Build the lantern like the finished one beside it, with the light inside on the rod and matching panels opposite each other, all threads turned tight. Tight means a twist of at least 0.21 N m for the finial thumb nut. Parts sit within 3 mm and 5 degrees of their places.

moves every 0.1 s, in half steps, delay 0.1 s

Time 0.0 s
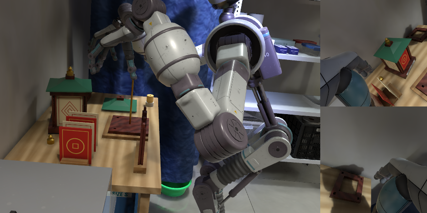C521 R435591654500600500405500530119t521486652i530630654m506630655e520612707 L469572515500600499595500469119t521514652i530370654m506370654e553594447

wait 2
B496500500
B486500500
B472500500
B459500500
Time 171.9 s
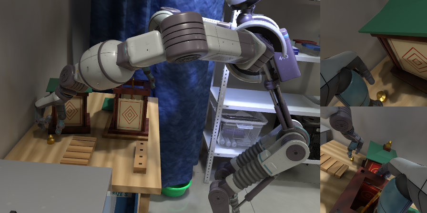C521 R482601570501599487400501498119t522475645i530640648m506640650e517540694 L410637524501600500597499476026t522474653i522409654m508446593e520531460

hold
hold
Rt497507502
hold
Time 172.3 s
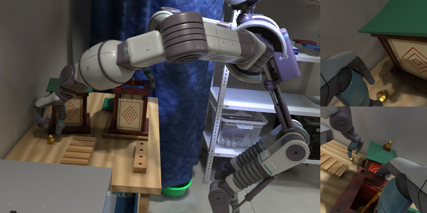C521 R482601570501599487400501498119t522475645i530640648m506640650e517540694 L410637524501600500597499476026t522474653i522409654m508446593e520531460

hold
hold
hold
hold
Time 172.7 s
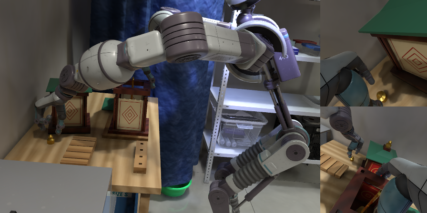C521 R482601570501599487400501498119t522474645i530640648m506640650e517540694 L410637524501600500597499476026t522474653i522409654m508446593e520531460

hold
hold
hold
hold
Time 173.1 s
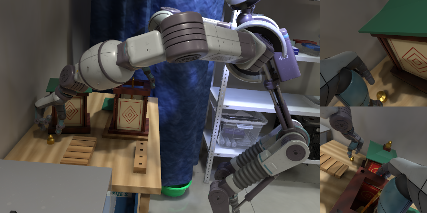C521 R482601570501599487400501498119t522474645i530640648m506640650e517540694 L410637524501600500597499476026t522474653i522409654m508446593e520531460

hold
hold
hold
hold
hold
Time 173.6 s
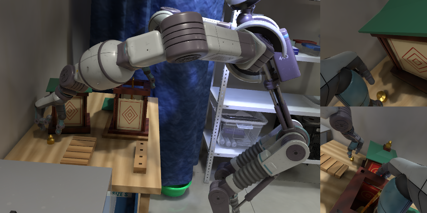C521 R482601570501599487400501498119t522474645i530640648m506640650e517540694 L410637524501600500597499476026t522474653i522409654m508446593e520531460

hold
hold
hold
hold
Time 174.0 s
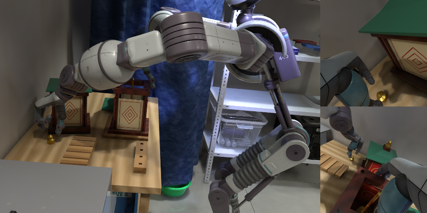C521 R482601570501599487400501498119t522474645i530640648m506640650e517540694 L410637524501600500597499476026t522474653i522409654m508446593e520531460

hold
hold
hold
hold
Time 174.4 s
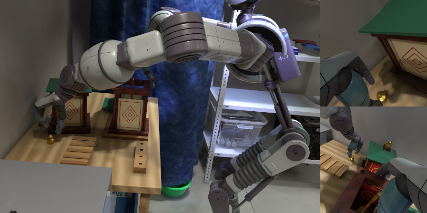C521 R482601570501599487400501498119t522474645i530640648m506640650e517540694 L410637524501600500597499476026t522474653i522409654m508446593e520531460

hold
hold
hold
hold
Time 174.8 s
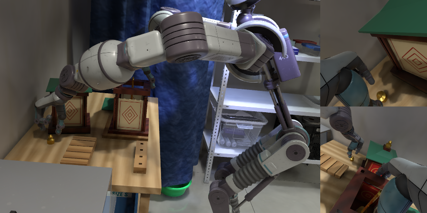C521 R482601570501599487400501498119t522474645i530640648m506640650e517540694 L410637524501600500597499476026t522474653i522409654m508446593e520531460

hold
hold
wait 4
R500502500498500502500
R500506500496500503500
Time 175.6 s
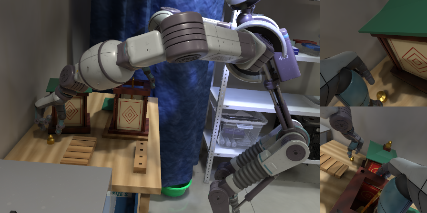C521 R482601570501599487400500498119t522474645i530640648m506640650e517540694 L410637524501600500597499476026t522474653i522409654m508446593e520531460

R498510502
R498512502498500500500
R500512500
R500512500
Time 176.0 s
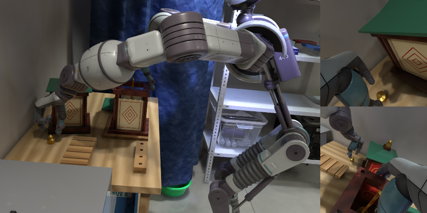C521 R482603570500599485400499498119t522474645i530640648m506640650e517542695 L409637524501600500597499476026t522474653i522409654m508446593e520531460

R500510500
R500512500
R502512500
R502512500
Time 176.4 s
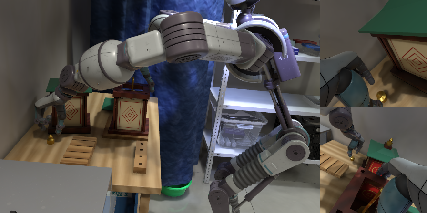C521 R482605570500599485400499498119t521474645i530640648m506640650e517544695 L410637524501600500597499476026t522474653i522409654m508446593e520531460

R500510500
R500508500
hold
hold
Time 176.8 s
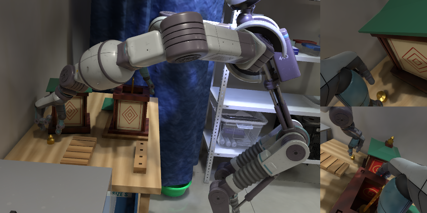C521 R482607570500599485400499498119t521474645i530640648m506640650e517545695 L410637524501600500597499476026t522474653i522409654m508446593e520531460

hold
R500502500t498503501i500496501m500495501
Rt499500500i500499500m500500501
Rt500499500i500501500m500501500
Rt499499499i500501499m500500499
Rt501498499m500500499
Rt502498499i500501499m500501499
Rt500495497i500505496m500505496
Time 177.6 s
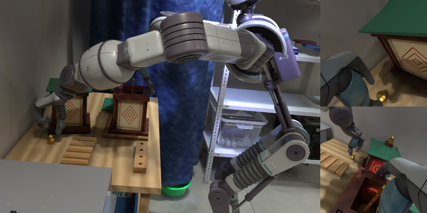C521 R482607570500599485400499498119t522472644i530642646m506642649e517546695 L410637524501600500597499476026t522474653i522409654m508446593e520531460

Rt498492494i500508493m500510491
Rt499493494i500509493m500510491
Rt500498497
Rt500499499
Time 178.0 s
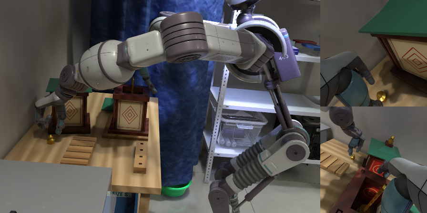C521 R482607570500599485400499498119t521463637i530651639m506652640e517546695 L410637524501600500597499476026t522474653i522409654m508446593e520531460

hold
Rt500499500
hold
R498488500
R498468502e502472500
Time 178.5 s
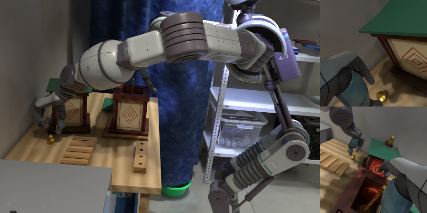C521 R482607570500599485400499498119t521463638i530652638m506653639e517545695 L410637524501600500597499476026t522474653i522409654m508446593e520531460

R495452517502500500500
R491446538504500499500
R486456549504498499500
R488478547504498499500
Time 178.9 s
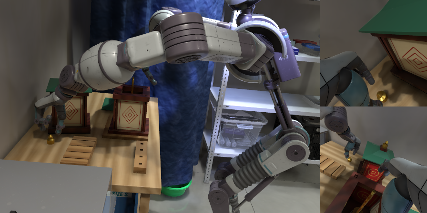C521 R480597576500599487400499498119t521463638i530652638m506653639e520538700 L410636524501600500597499476026t522474653i522409654m508446593e520531460

R492496532
hold
hold
hold
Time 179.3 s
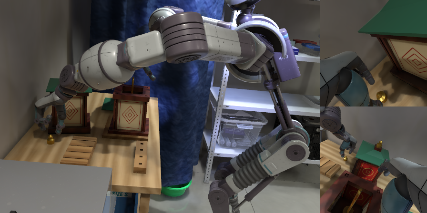C521 R479597580500599488400500497119t521463638i530652638m506653639e521538703 L409637524501600500597499476026t522474653i522409654m508446593e520531460

hold
hold
hold
hold
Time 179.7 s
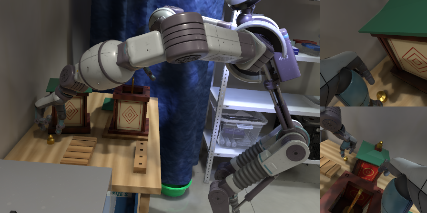C521 R479597580500599488400500497119t521463638i530652638m506653639e521538703 L410637524501600499597499476026t522474653i522409654m508446593e520531460

Rt500502502i500497503m500498501
R500500500t500509507i500490509m500493505
Rt501516511i500483513m500485511
Rt502519511i500482511m500481513
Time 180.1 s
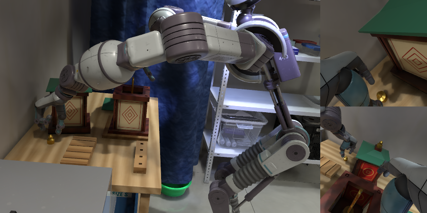C521 R479597580500599488400500497119t522471644i530644646m506646645e521538703 L410637524501600500597499476026t522474653i522409654m508446593e520531460

Rt501515508i500486507m500485510
Rm500491505
Rt499504501
hold
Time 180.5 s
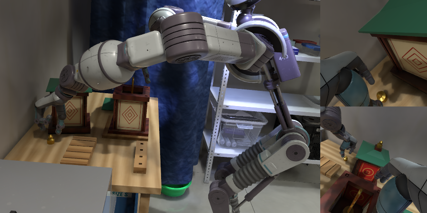C521 R479597580500599488400500497119t522486652i530630653m506631654e521538703 L410637524501600500597499476026t522474653i522409654m508446593e520531460

Rt499500500
hold
hold
hold
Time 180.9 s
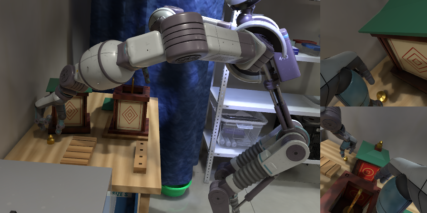C521 R479597580500599488400500497119t522486652i530630653m506630654e521538703 L410637524501600500597499476026t522474653i522409654m508446593e520531460

hold
hold
hold
R495498519t500503501i500497501m500496500
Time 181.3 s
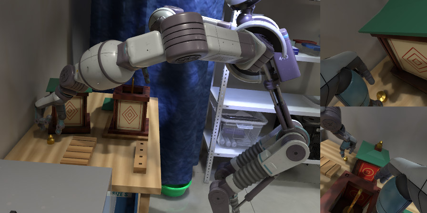C521 R479597580500599488400500497119t522486652i530630653m506630654e521538703 L410637524501600500597499476026t522474653i522409654m508446593e520531460

R489500543502500500500t500507501i500493501m500493500e519492535
R482510568504500501500t500510501i500490501m500490500e528498552
R477524585504498501500t500510500i500490500m500490500e536512563
R474534594504498499500t500510500i500491500m500489500e543516571
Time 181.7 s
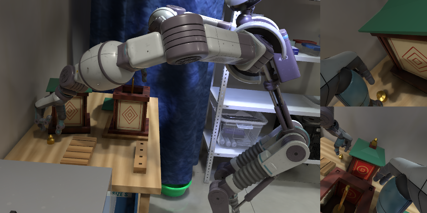C521 R476599592499600490400499497102t522497653i530619655m506620654e527539713 L410637524501600500597499476026t522474653i522409654m508446593e520531460

R473538598504498499500t499510500i500490500m500489500
R475538596506500499500t499511500i500490500m500489500
R475542596506500499500t500511500i500489500m500489500
R474538594506498501500t500511500i500489500m500490500e544512555
